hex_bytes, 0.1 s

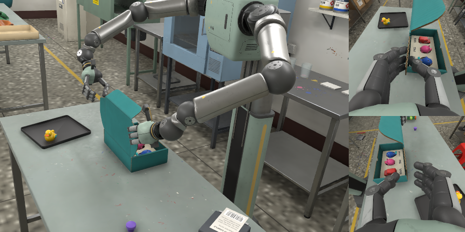R -287 601 1449, 41 50 -76, -87 -3 -48, 32, tips 0 -26 145, 23 24 147, 0 24 147, -23 24 146. L -94 623 1145, -53 50 69, 81 5 59, 0, tips 0 9 144, 23 -6 147, 0 -6 146, -23 -6 146. Base. Camera 805, 3 42 90, 100 -8 0

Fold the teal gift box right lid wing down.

80B7F7883800800800D258008008008007F18008007F3800800800800800800800800800800FFF800800800800800800800800800800800800800800800
